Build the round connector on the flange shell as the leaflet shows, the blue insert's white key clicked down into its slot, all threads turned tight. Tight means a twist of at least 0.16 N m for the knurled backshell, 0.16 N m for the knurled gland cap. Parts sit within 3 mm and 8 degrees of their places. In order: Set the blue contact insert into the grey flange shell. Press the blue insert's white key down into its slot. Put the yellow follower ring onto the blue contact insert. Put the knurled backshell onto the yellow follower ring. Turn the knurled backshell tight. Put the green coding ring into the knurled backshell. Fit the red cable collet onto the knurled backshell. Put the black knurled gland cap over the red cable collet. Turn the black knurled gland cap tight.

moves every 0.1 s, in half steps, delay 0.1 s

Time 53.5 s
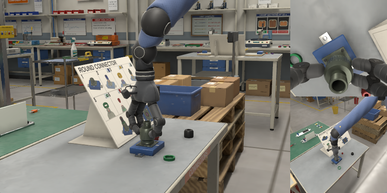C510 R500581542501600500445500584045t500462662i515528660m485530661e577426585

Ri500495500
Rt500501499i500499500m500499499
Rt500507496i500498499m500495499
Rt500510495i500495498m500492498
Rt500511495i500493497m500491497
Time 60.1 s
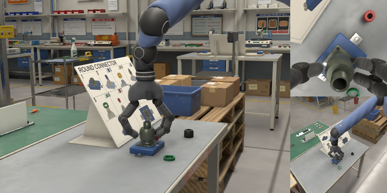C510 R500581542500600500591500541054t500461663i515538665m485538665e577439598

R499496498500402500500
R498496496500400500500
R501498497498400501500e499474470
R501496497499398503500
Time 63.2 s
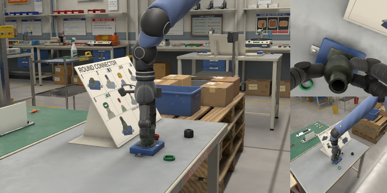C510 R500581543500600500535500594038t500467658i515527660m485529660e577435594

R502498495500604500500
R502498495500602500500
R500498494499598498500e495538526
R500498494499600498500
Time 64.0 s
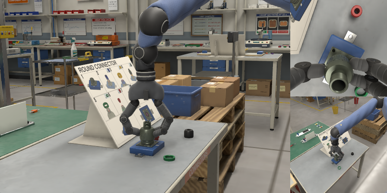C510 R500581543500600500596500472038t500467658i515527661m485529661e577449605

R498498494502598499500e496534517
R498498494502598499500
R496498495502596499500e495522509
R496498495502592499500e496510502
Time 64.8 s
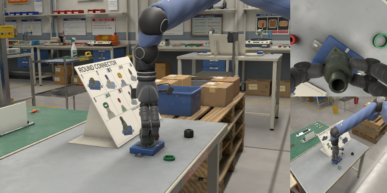C510 R500581542500600500488500401038t500467658i515527661m485528660e577459611

R496498500502600499500
R496498500501600497500
R496498500501600497500e496530510
R498498501502600499500
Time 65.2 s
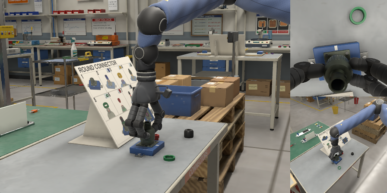C510 R500581542500600500424500435038t500466658i515526660m485528660e576465613

R498498501502598499500e497528508
R498498501502600499500
R501498502501580497500
R501498502499540498500
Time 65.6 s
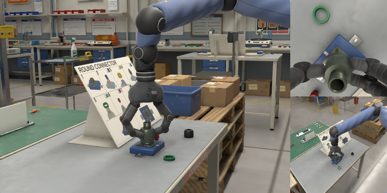C510 R500581542500600500400500497038t500466658i515526660m485528660e576470615

hold
hold
R499498498502500499500t500507498i500494498m500494498e496484491
R500496496t500502499i500498499m500498499e497474488
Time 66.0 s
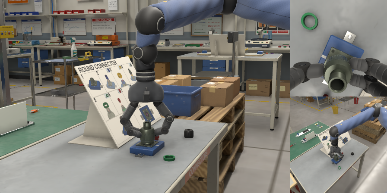C510 R500581542500600500400500501038t500466658i515526660m485528660e576469614

R500494496t500499501i500501500m500501500e501476491
R499494498500494500500t500498503i500502500m500502500e501478491
R500496500500460500500t500498505i500504500m500503500e501478491
R503500501498422501500t500496508i500504500m500504500
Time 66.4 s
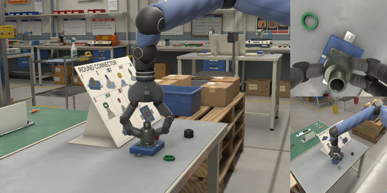C510 R499581542500600500400500496042t500464661i515528661m485529660e576463612

R503502501498404501500t500495508i500510505m500508505e503478492
R502500499500402500500t500498504
R501496497501402502500t500499499i500506503
R500496496499402503500t500501495e502476488
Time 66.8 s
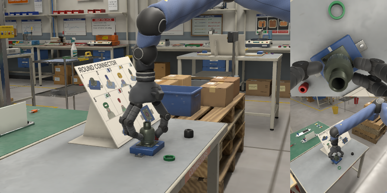C510 R500581542500600500433500426055t500460668i515537665m485537665e576458610

R499498498498404501500t500501495
R499496498500408500500t500501497e500490494
R501498497500414500500
R501498497500412500500
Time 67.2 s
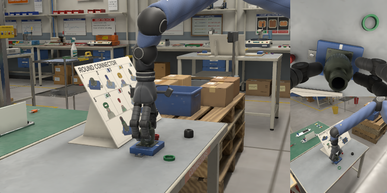C510 R500581542500600500496500400054t500461663i515538665m485537665e577454608

R501496497499406503500e501476487
R501496497499402503500
R501496497501402502500
R500498496500402500500e496476480
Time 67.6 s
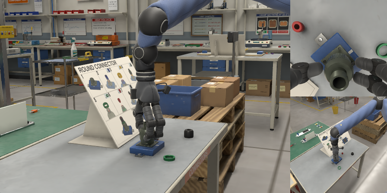C510 R500581542500600500562500422054t500461663i515538665m485537665e577448605

R499498498500402500500
R501498497498404501500e501470480
R501498497499404503500
R501496497499410503500
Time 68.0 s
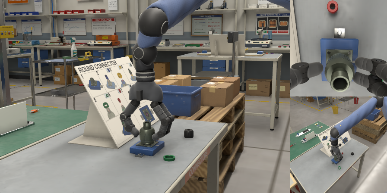C510 R500581542500600500597500475054t500461663i515538665m485537665e577441600

R501496497500446500500
hold
hold
Ri500499499m500500499
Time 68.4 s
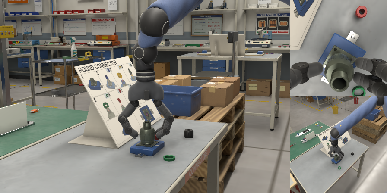C510 R500581542500600500600500508054t500461663i515538665m485537665e577439598

Rt500504495i500495495m500496495
hold
Rt500504496i500496497m500496496
Ri500496499m500496499
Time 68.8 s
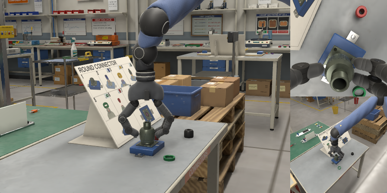C510 R500581542500600500600500507046t500465659i515533660m485534661e577439598

Ri500495500m500495500
Rt500502501i500495500m500495500
Ri500500499m500495500
Rt500498501i500499499m500499499
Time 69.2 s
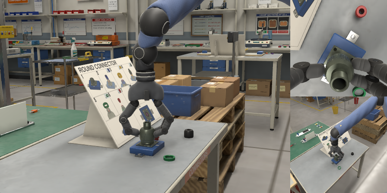C510 R500581542500600500600500507041t500466659i515530661m485530661e577439598

Rt500506498i500493497m500494497
Rt500513494i500486495m500488494
Rt500519492i500483493m500483493
hold
R498496496500526500500t500519492i500482493m500482493
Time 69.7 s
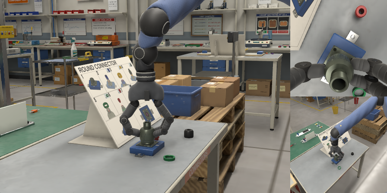C510 R500582542500600500600500507038t500468658i515529659m485528660e577439598

R498496496500566500500e500522515
R499496498500592500500
R498498496502602499500m500481492
R498498496502602499500e496536521
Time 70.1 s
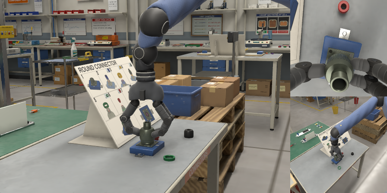C510 R500581542500600499587499450037t500468658i515529660m485528660e577445603

R498498496502602499500
R498498496502602499500e497532519
R498498496502602499500
R498498496502602499500
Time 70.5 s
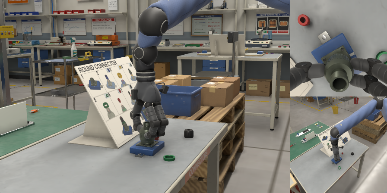C510 R500581542500600499538499407037t500468659i515528660m485528660e577452607

R498498496502602499500e496534517
R498498496502600499500
R498498496502598499500
R499498498502596499500e496530510
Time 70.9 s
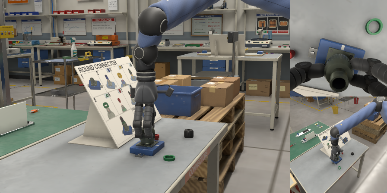C510 R500581542499600500457499410037t500468659i515528660m485528660e577459611

R499498498501594497500
R498498496501584497500e495498493
R498498496501568497500e497482486
R498498496502552499500
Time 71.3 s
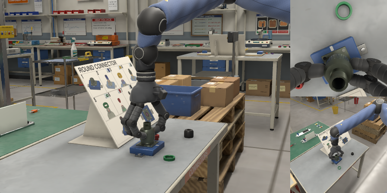C510 R500581542500600500413499451037t500468659i515528660m485528660e577459611

R499498498502538499500
R499498498501522497500
hold
hold
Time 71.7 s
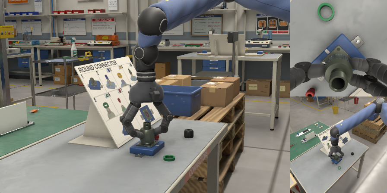C510 R500581542500600500406500466037t500467659i515528660m485527660e577460611

Rt500513495i500489496m500488496
R498496496t500503499i500497499m500497499
R498494496t500499500i500501500m500501500
Rt500498500i500503500m500503500
R501494497t500497500i500504500m500504500
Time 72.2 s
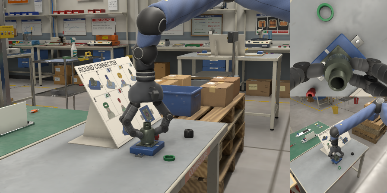C510 R500581542500600500406500467042t500464659i515529660m485529660e576460611

R501490497t500496502i500507501m500507501
R501472497t500493507i500508505m500508505
R502452495500498500500t500498503e509472496
R512442482500484500500i500503503e511460491
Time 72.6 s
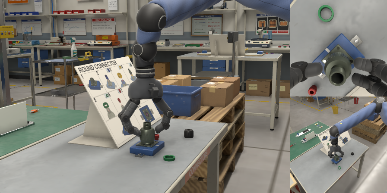C510 R500574542500600500406500465056t500459664i515538665m485538665e578456610

R523446467500468500500e510460487
R532472457500452500500t500501499e503472486
R536496451500440500500
R536514451500434500500
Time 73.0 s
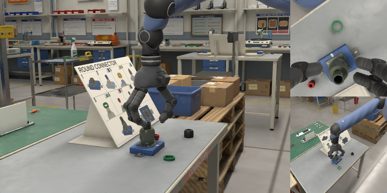C510 R506570534500600500422500437054t500461663i515538665m485538665e579449607

R533520454500432500500t500500501
R532526457500430500500e487498484
R531532459500432500500e484500483
R528540463500440500500e482510488
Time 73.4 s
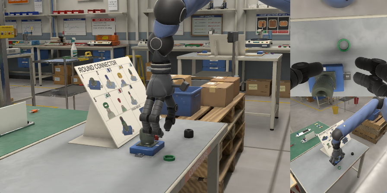C510 R513576525500600501463501407054t500461664i515538665m485538665e576448603

R522548469498450501500e479522491
R515546479497468499500
R508536488500486500500
R502518495
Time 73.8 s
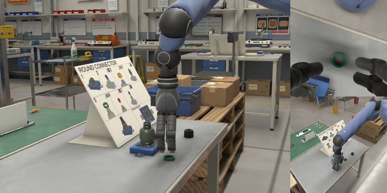C510 R516585521500600500488500401054t500461664i515538665m485538665e571452601

R501504497500500500500
hold
hold
R499510498t500502497i500496495m500496495
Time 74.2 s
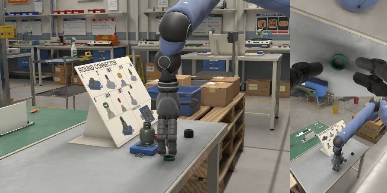C510 R516586521500600500489500401054t500461664i515538665m485538665e571453602

R500522500t500505495i500495495m500495495
R502526499i500495496m500495496
R502522499i500497499m500497499
R501516497
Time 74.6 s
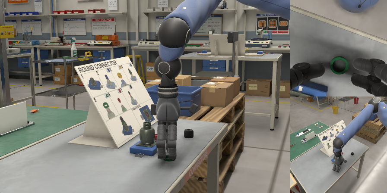C510 R516592521500600500488500401044t500466659i515533660m485532660e570457602

R501512497t500501500
Rt500500501
Ri500497499m500497499
R501500497t500501500i500499500m500499500
hold
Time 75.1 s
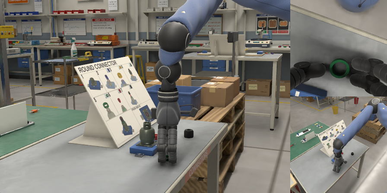C510 R516593521500600500488500401041t500467659i515530660m485530660e569458602

Rt500505499i500496500m500496500
Rt500506500i500495500m500495500
hold
Rt500503500i500495500m500496500
Rt500502500i500495500m500496500
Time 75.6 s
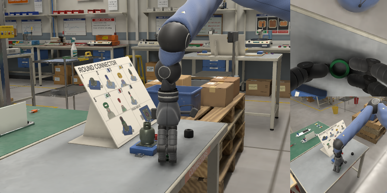C510 R516593521500600500488500401031t500472658i515526660m485526660e569458602

Rt500503500i500495500m500496500
Rt500503500i500495500m500496500
Rt500499500i500501500m500496500
Rt500498500m500495500
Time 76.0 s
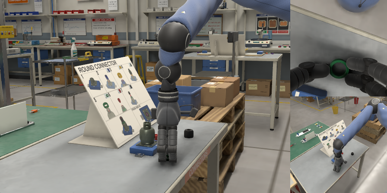C510 R516593521500600500488500401025t500474659i515522660m485521660e569458602

Rt500501499i500499499m500500499
Rt500504499i500497499m500500499
Rt500505499i500496499
R501496497t500503500i500497500
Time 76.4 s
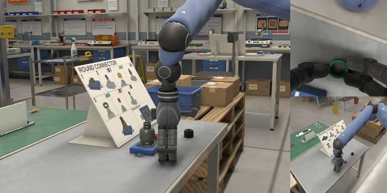C510 R516593521500600500488500401025t500474658i515522660m485521659e569458602

R501488497e504492500
R500480496500498500500i500497499m500498500e506486500
R503470490500488500500t500502499e507478495
R506460482500476500500
